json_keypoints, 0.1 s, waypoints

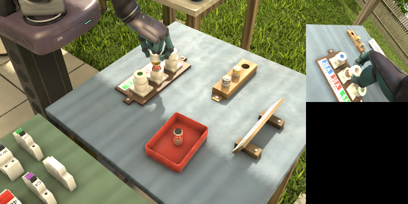R 457 72 98, 0 0 -100, 91 41 0, 27, tips 14 25 124, 24 68 125, 6 67 125, -10 43 56, -22 41 51. Camera 937 -513 659, -46 54 -71, 79 62 -5
{"arm": {"points": [456.5, 71.6, 217.7, 435.1, 62.1, 97.7, 478.0, 81.7, 97.8], "thumb": [14.4, 25.4, 124.1], "index": [24.0, 67.8, 125.3], "middle": [5.9, 67.4, 124.6], "ring": [-10.0, 43.0, 55.9], "little": [-21.6, 41.5, 51.2]}}

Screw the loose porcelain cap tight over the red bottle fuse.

{"arm": {"points": [456.3, 72.2, 198.4, 441.4, 65.7, 78.4, 471.7, 79.1, 78.5], "thumb": [17.1, 42.5, 120.0], "index": [22.0, 57.0, 122.8], "middle": [5.8, 61.5, 122.7], "ring": [-10.1, 43.3, 55.6], "little": [-20.8, 40.6, 51.9]}}
